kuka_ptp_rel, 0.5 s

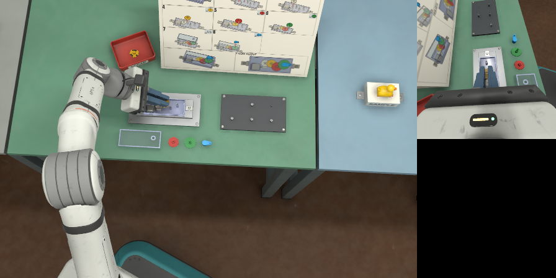R joints -36 43 91 -49 66 -50, 609 207 61, 31 -64 -71, -90 -43 -1, 6. Torso joints 412. Camera 281 -100 1291, 23 12 -97, 48 -88 1

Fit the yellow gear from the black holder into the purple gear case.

PTP_REL {A1 0.02, A2 1.10, A3 -0.08, A4 -0.35, A5 -0.66, A6 0.83}
GRIP(0.4)
